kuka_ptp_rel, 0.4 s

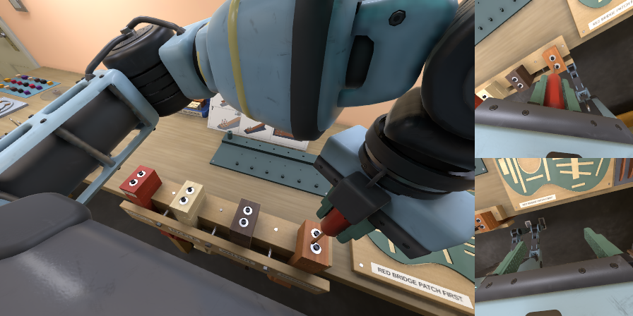R joints 40 114 24 126 132 -102 43, 291 -365 302, 0 0 -100, 0 -100 0, 110. L joints 128 0 -73 105 105 -103 -114, 321 -68 212, 0 1 -100, -67 -74 -1, 26. Torso joints 402. Base. Head 20 48. Camera 189 27 445, 63 23 -74, 34 -94 0

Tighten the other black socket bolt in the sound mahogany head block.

L: PTP_REL {A1 -2.72, A2 -0.69, A3 2.29, A4 -0.23, A5 -1.81, A6 -2.87, A7 -35.63}
L: GRIP(0.0)
